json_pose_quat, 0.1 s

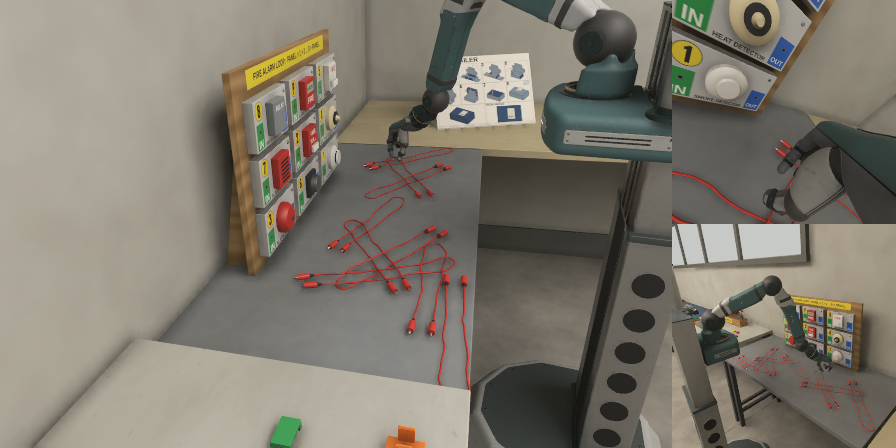R 570 -274 895, 15 4 -99, 77 -63 9, 13, tips 15 27 124, 15 67 125, 6 44 74. Base. Camera 155 1236 1442, 34 -83 -45, -93 -36 -4
{"arm": {"position": [0.570, -0.274, 0.895], "rotation": [0.014, 0.899, 0.431, 0.079], "gripper": 0.013, "thumb": [0.015, 0.027, 0.124], "index": [0.015, 0.067, 0.125], "middle": [0.006, 0.044, 0.074]}, "base": [0.000, 0.000, 0.000]}

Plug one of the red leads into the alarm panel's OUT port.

{"arm": {"position": [0.602, -0.320, 0.892], "rotation": [-0.006, 0.910, 0.410, 0.069], "thumb": [0.016, 0.027, 0.124], "middle": [0.006, 0.043, 0.074]}}
